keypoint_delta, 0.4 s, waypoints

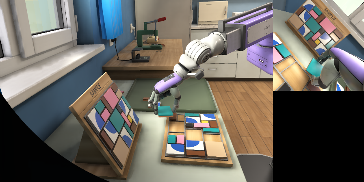R 85 358 799, -2 100 3, -100 -1 -5, 47, tips 16 16 122, 23 79 123, 7 78 123, -8 28 65, -17 31 56. Base. Camera 1205, -1 33 94, 100 4 0

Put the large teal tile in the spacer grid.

R558509424491500494519501510t500510499i499497500m500492498r500500498l501500501 B500500500
